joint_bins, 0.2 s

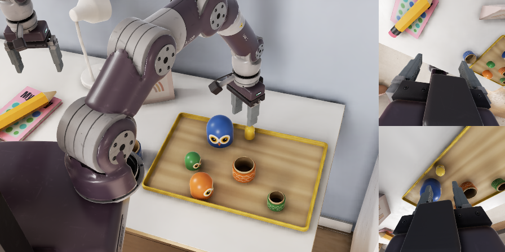R joints 34 57 23 64 0 36 18, 463 -461 108, -2 2 -100, -78 -62 1, 50. L joints -16 31 18 88 0 42 15, 489 61 276, 0 0 -100, 0 -100 0, 94. Torso joints 705. Base. Camera -473 -416 1053, 69 8 -72, 4 -100 -7

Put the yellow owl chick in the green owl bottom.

129 148 120 108 127 137 135 137 128 128 128 128 128 128 128 255 128 128 128 128
